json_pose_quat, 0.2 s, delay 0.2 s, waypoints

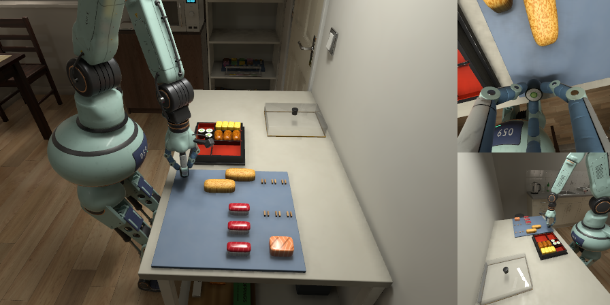R 263 -173 57, -1 0 -100, -71 -70 1, 25, tips 0 -20 146, 18 10 145, -18 10 146. Base. Camera 424 -834 641, -2 79 -62, 100 3 0
{"arm": {"position": [0.263, -0.173, 0.057], "rotation": [0.003, 0.922, -0.387, -0.004], "gripper": 0.025, "thumb": [0.000, -0.020, 0.146], "index": [0.018, 0.010, 0.145], "middle": [-0.018, 0.010, 0.146]}, "base": [0.000, 0.000, 0.000]}

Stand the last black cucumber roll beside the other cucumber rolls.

{"arm": {"position": [0.306, -0.130, 0.075], "rotation": [0.001, 0.925, -0.380, -0.001], "gripper": 0.010, "thumb": [0.000, -0.015, 0.143], "index": [0.012, 0.007, 0.143], "middle": [-0.012, 0.006, 0.143]}}
